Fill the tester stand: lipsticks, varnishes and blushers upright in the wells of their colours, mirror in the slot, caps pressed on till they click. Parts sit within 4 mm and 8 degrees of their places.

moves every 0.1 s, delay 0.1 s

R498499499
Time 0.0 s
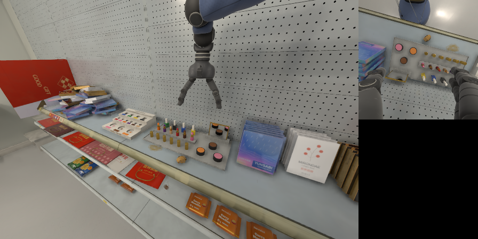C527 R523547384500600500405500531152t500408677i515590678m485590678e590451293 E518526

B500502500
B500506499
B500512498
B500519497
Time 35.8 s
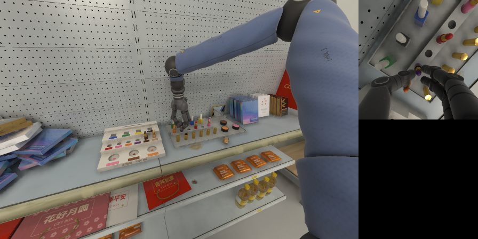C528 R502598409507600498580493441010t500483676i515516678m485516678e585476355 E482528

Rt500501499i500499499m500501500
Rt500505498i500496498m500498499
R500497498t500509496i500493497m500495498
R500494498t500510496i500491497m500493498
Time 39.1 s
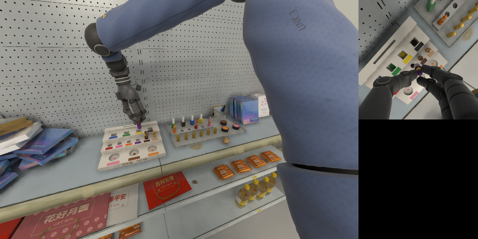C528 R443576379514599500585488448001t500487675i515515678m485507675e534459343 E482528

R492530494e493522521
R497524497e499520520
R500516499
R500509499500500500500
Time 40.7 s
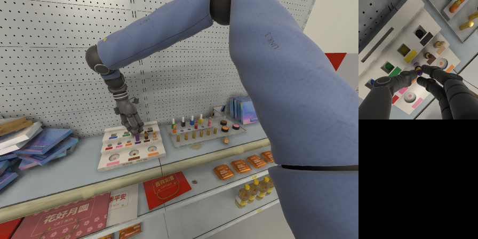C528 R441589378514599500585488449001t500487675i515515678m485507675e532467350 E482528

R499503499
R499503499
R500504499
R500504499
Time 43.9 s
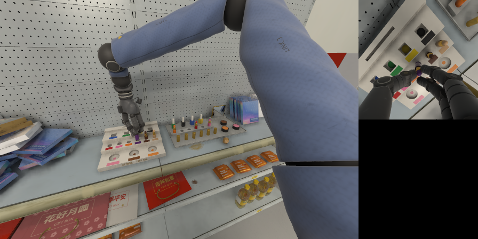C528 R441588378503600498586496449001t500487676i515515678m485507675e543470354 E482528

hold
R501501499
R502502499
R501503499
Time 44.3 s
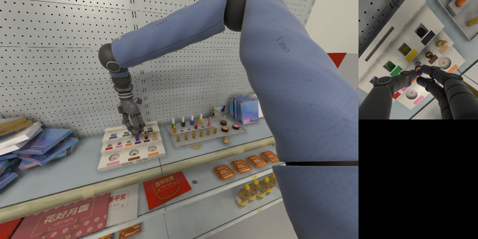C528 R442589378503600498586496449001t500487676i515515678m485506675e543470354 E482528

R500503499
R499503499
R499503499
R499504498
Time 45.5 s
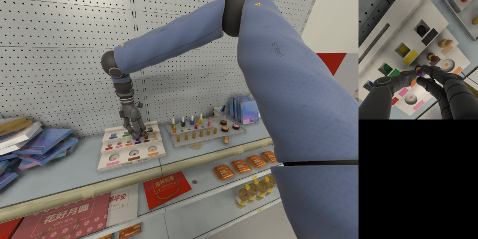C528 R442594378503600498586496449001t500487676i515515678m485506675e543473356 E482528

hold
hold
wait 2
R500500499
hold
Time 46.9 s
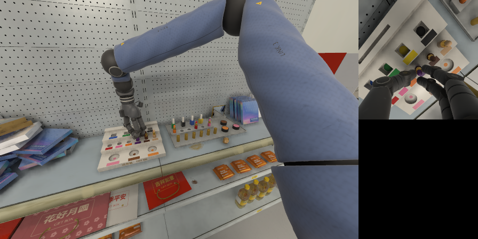C528 R442591378503600498586496449007t500484676i515518678m485509675e544471355 E482528

R501465499t500485500i500512500m500519502
R507461503501500499500t500488501m500516503
R516465508i500504500m500510501
R528472515500500498500m500505501
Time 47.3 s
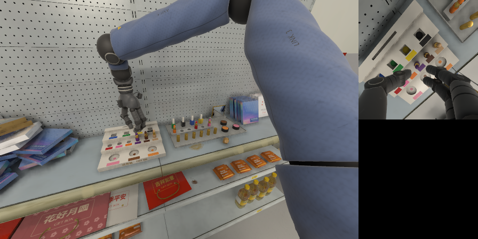C528 R444577379504600499586496449036t500470676i515529678m485526677e547463349 E482528

R539479521
R544487524e528494494
R546493525
R546499524501500498500
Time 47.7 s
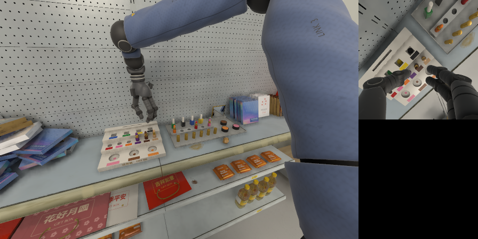C528 R461570389505600498586495449038t500469677i515530678m485530678e560460346 E482528

R545503524
R544509524501500498500e524505502
R542514522e522507504
R535519518501500498500
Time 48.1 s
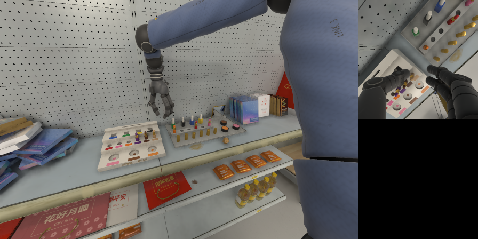C528 R480573400506600499586494449038t500469677i515530678m485530678e571462346 E482528

R526522513
R516524508
R508521504
R502515500500500499500
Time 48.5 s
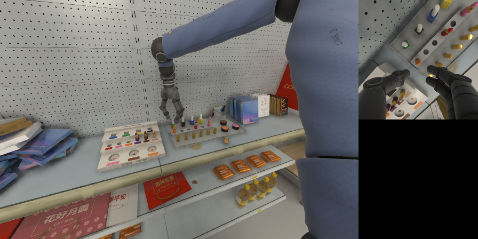C528 R490583405507600499586493449038t500469677i515530678m485530678e576467350 E482528

R500509498
R499503498
hold
hold
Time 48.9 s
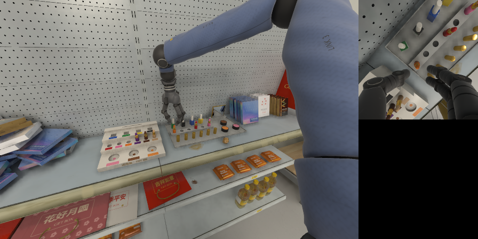C528 R491587405508600499586492449038t500469677i515530678m485530678e576469351 E482528

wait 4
R499498498
hold
hold
R499498499
hold
R499500499t500504500i500496500m500497500
R499507498t500505500m500496500
R498514498t500505500i500496500m500496500
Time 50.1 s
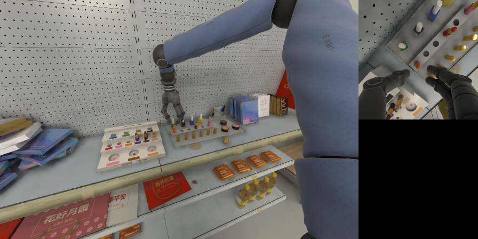C528 R491587405508600499586493449036t500471677i515528678m485529678e576469352 E482528

R498519499t500505500i500496500m500496500e501510508
R499519499t500505500i500496500m500496500
R499515499t500505500i500496500m500496500
R499510499501500501500t500505500i500496500m500496500e507515511
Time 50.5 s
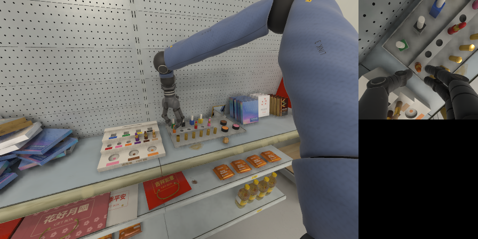C528 R490595405508600499586492449024t500477677i515524678m485524678e575473355 E482528

R499506499t500505500i500496500m500496500e509517512
R501503498t500505500i500496500m500496500e507515510
Rt500505500i500496500m500496500
R499499498t500504500i500496500m500496500
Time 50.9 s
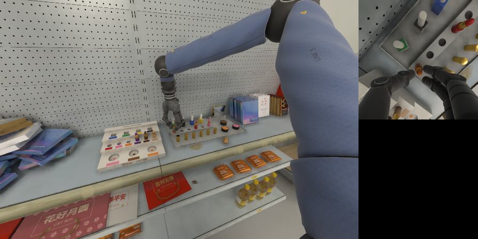C528 R490598405507600499586493449014t500483677i515519678m485519678e578477358 E482528

Rt500503500i500496500m500496500
Ri500495500m500496500
Rt500501500i500501500m500496500
Rt500504498i500498499m500499499
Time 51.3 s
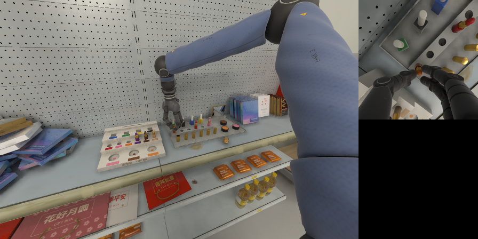C528 R490598405507600500586493449008t500485677i515516678m485515678e578477358 E482528

R499497499t500508497i500495498m500497499
R499494499t500511495i500491496m500495497
R499489499t500510496i500490497m500494498
R500486498t500509496i500489496
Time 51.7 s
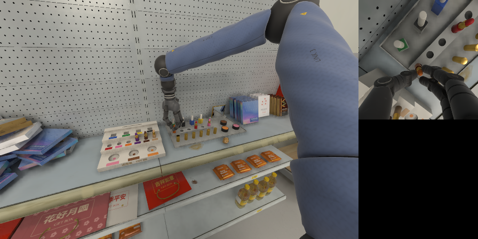C528 R490597405507600499586493449003t500489676i515517678m485511676e578476357 E482528

R500485498
R499486499i500488496
R499490499
R499494499t500508497
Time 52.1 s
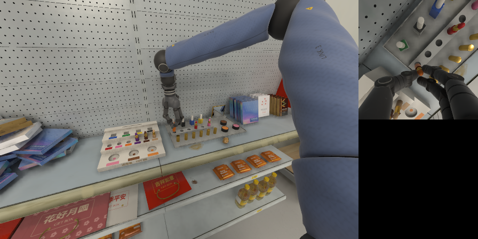C528 R490591405507600500586494449001t500489675i515517678m485508675e578474356 E482528

R499496499
hold
hold
hold
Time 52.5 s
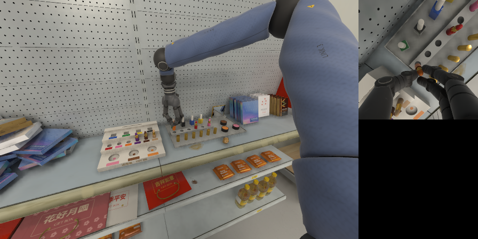C528 R490590405507600499586493449001t500489676i515517678m485508675e578474355 E482528

R499493498
R498485498
R493473496500500499500i500487496m500499500
R487464492
R477460487500500498500e477480487
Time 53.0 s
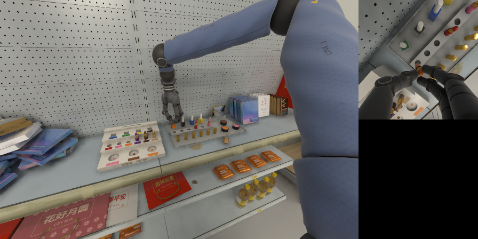C528 R488583404508600499586493449001t500489676i515517678m485507675e575469352 E482528

R469463484e468478485
R461468480500500498500e458472479
R457475478e457477482
R453481475500500498500e457486489
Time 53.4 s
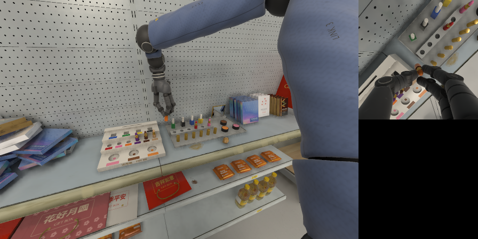C528 R475568398510600500585491449000t500489676i515517679m485507675e560458343 E482528

R454489476e459495495
R452495476500500499500e459499497
R452499475500500499500e459502499
R452505474500500499500e458505501
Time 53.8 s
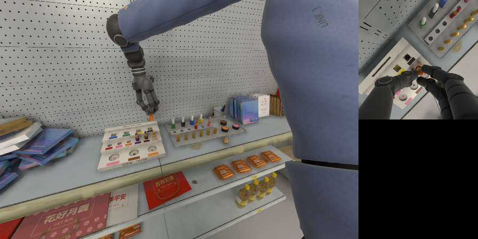C528 R455564388512599500585489449000t500489676i515517679m485507675e542456341 E482528

R454511475500500499500i500487495
R457519477500500499500
R462525480500500499500
R472532485
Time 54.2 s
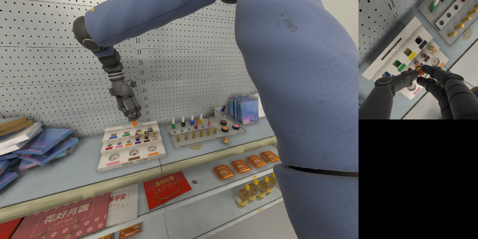C528 R436571378515599500585487449000t500489676i515517679m485507675e525461342 E482528

R484533491500500500500
R493530495
R497523497
R499515498e498509507
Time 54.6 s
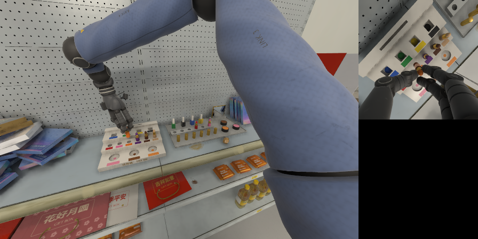C528 R430584375516599500585486449000t500489676i515517678m485507675e521468347 E482528

R500509498e498505504
R499503498
hold
Ri500486494
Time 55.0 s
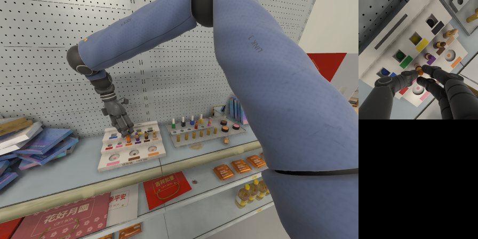C528 R430588375515599500585487449000t500489676i515517678m485507675e521468348 E482528

hold
hold
hold
hold
hold
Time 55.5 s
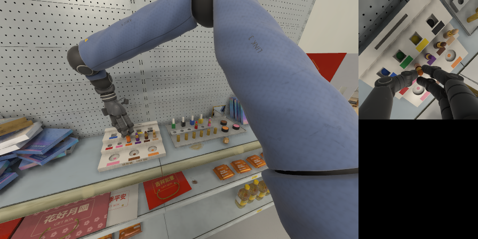C528 R430588375515599500585487449000t500489676i515517678m485507675e521468348 E482528

hold
R500500498
R500501498500500501500
R500502498500500502500
R500502498
R499503498
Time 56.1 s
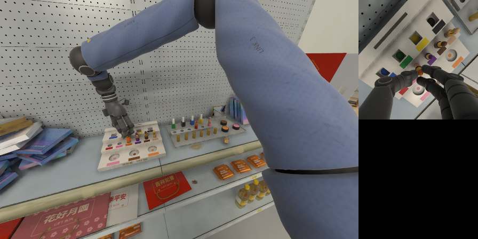C528 R430589374513599500585488449000t500489676i515517678m485507675e523469350 E482528

R499503499
R499504499
R499503499
R499504498
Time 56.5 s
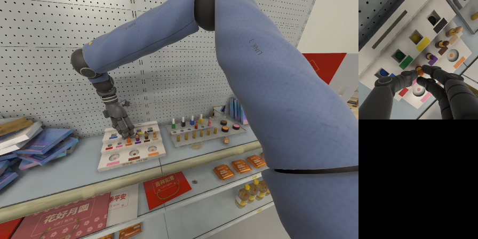C528 R430591374513599500585488449000t500489676i515517678m485507675e523470350 E482528

R500504498
R500504499
R499503499t500507497i500486494
R499502499
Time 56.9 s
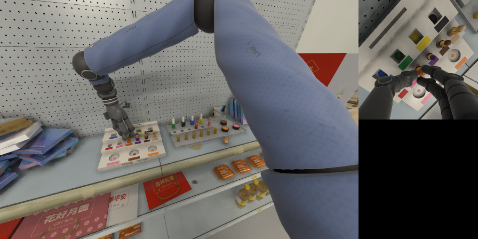C528 R430593374513599499585488449000t500489676i515517678m485507675e522472351 E482528

hold
hold
Rt500506498i500490496
R499498498t500502499i500496499
Rt500499500i500501500m500501500
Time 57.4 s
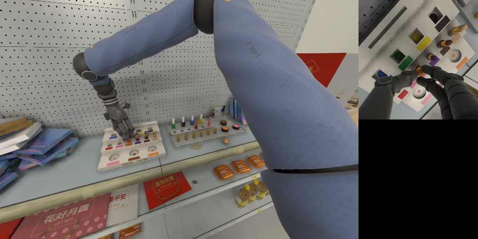C528 R430594374513599500585488449001t500488676i515517678m485507675e522472351 E482528

R500496499t500498500i500502500m500502500
R500491499t500497499i500503499m500504500
R500485499t500496499i500504499m500505500
R500480499t500485500i500512500m500515502
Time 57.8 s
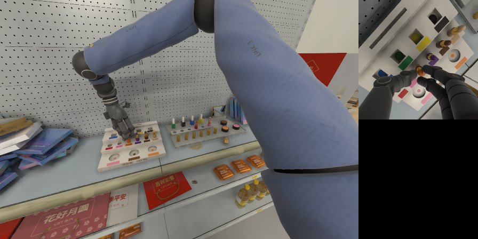C528 R430591374513599500585488449006t500486676i515519678m485509675e523470350 E482528

R504477500t500484501i500512501m500518503
R516479506i500508501m500516503
R529485511499500501500m500510501
R542489516e538494502
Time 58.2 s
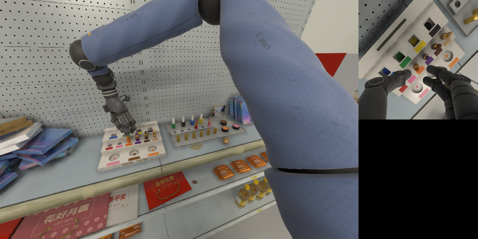C528 R435583377513599500585489449036t500470677i515530678m485526678e531466349 E482528

R548491519t500499500e541493501
R551492520e542495501
R551494520501500500500e543498502
R551496521e542499501
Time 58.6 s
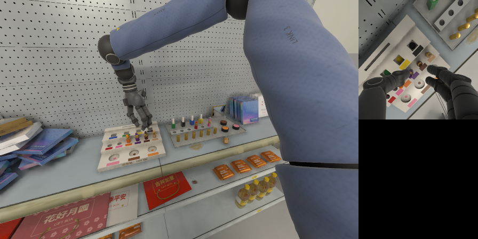C528 R456580385511599499585489449039t500469677i515530679m485529678e550463349 E482528

R550496520500500500500e540500500
R551497521e539501499
R551497521500500500500e539502497
R551498520e538503497
